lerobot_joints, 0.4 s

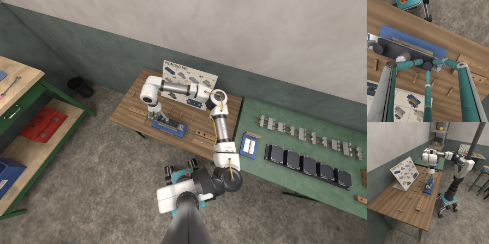R joints 102 17 -84 84 -86 98 -156, 533 57 124, 0 0 -100, 72 70 0, 31, tips 0 -23 200, 19 11 199, -19 11 199. Torso joints 261. Base. Camera 136 -19 940, 36 -10 -93, -26 -97 0
{"j1.pos": 102.0, "j2.pos": 16.6, "j3.pos": -84.3, "j4.pos": 84.4, "j5.pos": -85.7, "j6.pos": 97.6, "j7.pos": -156.0, "grip.pos": 18, "thumb_x.pos": 0.0, "thumb_y.pos": -22.6, "thumb_z.pos": 199.8, "index_x.pos": 18.6, "index_y.pos": 11.3, "index_z.pos": 199.3, "middle_x.pos": -18.6, "middle_y.pos": 10.8, "middle_z.pos": 199.2, "t1.pos": 261.0, "forward.pos": 0.0, "left.pos": 0.0, "turn_left.pos": 0.0}

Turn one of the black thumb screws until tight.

{"j1.pos": 102.0, "j2.pos": 16.6, "j3.pos": -84.3, "j4.pos": 84.4, "j5.pos": -85.7, "j6.pos": 97.6, "j7.pos": -156.0, "grip.pos": 4, "thumb_x.pos": 0.0, "thumb_y.pos": -8.3, "thumb_z.pos": 195.6, "index_x.pos": 3.5, "index_y.pos": 1.8, "index_z.pos": 194.8, "middle_x.pos": -3.9, "middle_y.pos": 2.4, "middle_z.pos": 194.7, "t1.pos": 261.0, "forward.pos": -0.1, "left.pos": 0.2, "turn_left.pos": 0.0}
